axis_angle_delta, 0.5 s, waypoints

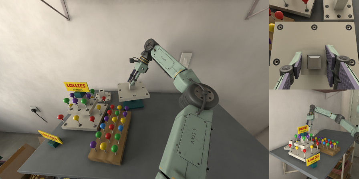R 727 265 184, -29 41 -87, 82 58 0, 37. Base. Camera 239 35 471, 77 33 -54, 39 -92 0

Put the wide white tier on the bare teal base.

position: 0.0 -0.1 -8.0; rotation: -0.38 0.83 0.40 0.2; gripper: 2.7
base: -0.1 0.0 0.0
